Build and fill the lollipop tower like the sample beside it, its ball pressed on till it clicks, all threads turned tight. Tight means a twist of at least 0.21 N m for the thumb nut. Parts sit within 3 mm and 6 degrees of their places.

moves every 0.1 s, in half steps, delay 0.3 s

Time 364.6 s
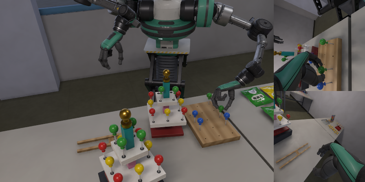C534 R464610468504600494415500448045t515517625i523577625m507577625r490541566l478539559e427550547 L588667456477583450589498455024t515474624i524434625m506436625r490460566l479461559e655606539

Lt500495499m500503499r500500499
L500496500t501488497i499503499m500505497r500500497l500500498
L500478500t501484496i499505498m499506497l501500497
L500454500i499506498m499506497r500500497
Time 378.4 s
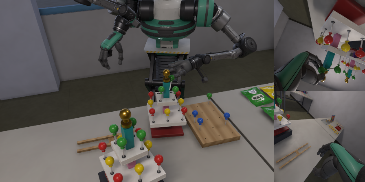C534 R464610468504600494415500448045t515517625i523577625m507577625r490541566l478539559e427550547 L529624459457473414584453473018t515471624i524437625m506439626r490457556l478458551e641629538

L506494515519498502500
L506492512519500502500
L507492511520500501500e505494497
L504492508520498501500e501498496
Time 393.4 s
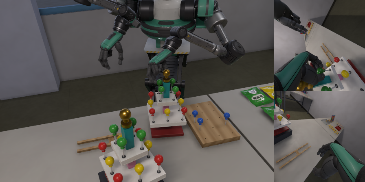C534 R464610468504600494415500448045t515517625i523577625m507577625r490541566l478539559e427550547 L514627459507591460599500516021t514473625i524440625m506434625r490457556l478458551e607619501

L580478518515474504500m501495500r500501506l501501503
L590490518518468507500r500501505l501502505
L592496517518468507500r500501505l500501504
L588498514518468507500r500500502l500501504
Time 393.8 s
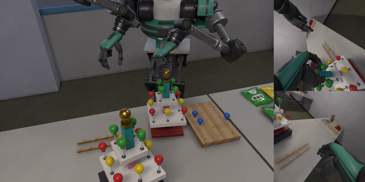C534 R463610468504600494415500448045t515517625i523577625m507577625r490541566l478539559e427550547 L518620460508592463598500521037t515479624i524429625m506426625r490458559l478459552e610616500

L588504508518468507500r500500502
L588510501517468508500
L586516494515468510500
L584520488515468510500
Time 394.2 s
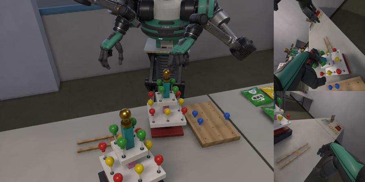C534 R464610468504600494415500448045t515517625i523577625m507577625r490541566l478539559e427550547 L540618464510597478589501545045t515484624i524423625m507423625r490460565l478461559e624617507

L582528481514468511500
L580534474513468513500
L577540464513468513500
L575546457510468513500
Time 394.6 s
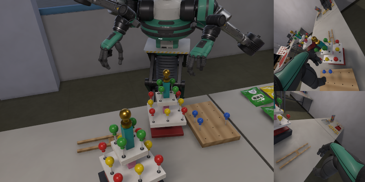C534 R464610468504600494415500448045t515517625i523577625m507577625r490541566l478539559e427550547 L556621464507599490577501563046t515484624i524423625m507423625r490460566l478461560e638616518

L573552450509468515500
L569558445509468515500
L566562440507470513500
L564562439506470512500
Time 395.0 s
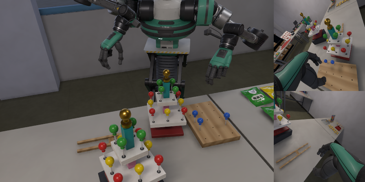C534 R464610468504600494415500448045t515517625i523577625m507577625r490541566l478539559e427550547 L575630457496600502558501582046t515484624i524423625m507423625r490460566l478461560e648614530

L562560442504472514500
L556556445504474514500
L545546456503478510500
L529532470499484507500
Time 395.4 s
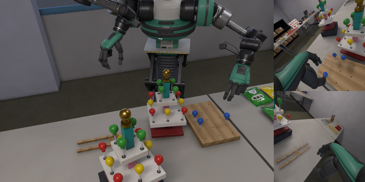C534 R464610468504600494415500448045t515517625i523577625m507577625r490541566l478539559e427550547 L590643444484599506537501593046t515484624i524423625m507423625r490460566l478461560e648617535

L512516484
L502504497500498500500
hold
hold
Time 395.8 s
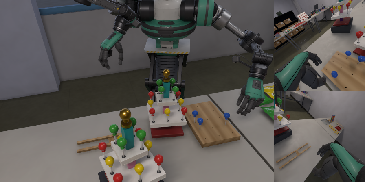C534 R464610468504600494415500448045t515517625i523577625m507577625r490541566l478539559e427550547 L600653435474596505521501598046t515484624i524423625m507423625r490460566l478461560e646621535

hold
hold
hold
hold
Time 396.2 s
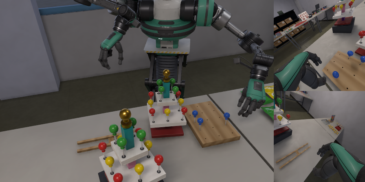C534 R464610468504600494415500448045t515517625i523577625m507577625r490541566l478539559e427550547 L600654434474596505520501598046t515484624i524423625m507423625r490460566l478461560e646621535

hold
hold
hold
hold
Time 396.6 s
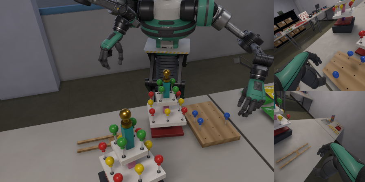C534 R464610468504600494415500448045t515517625i523577625m507577625r490541566l478539559e427550547 L600654434474596505520501598046t515484624i524423625m507423625r490460566l478461560e646621535

hold
hold
hold
hold
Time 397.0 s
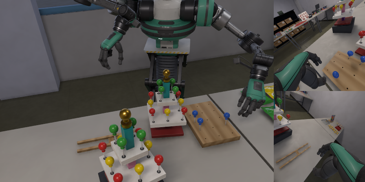C534 R464610468504600494415500448045t515517625i523577625m507577625r490541566l478539559e427550547 L600654434474596505520501598046t515484624i524423625m507423625r490460566l478461560e646621535

done
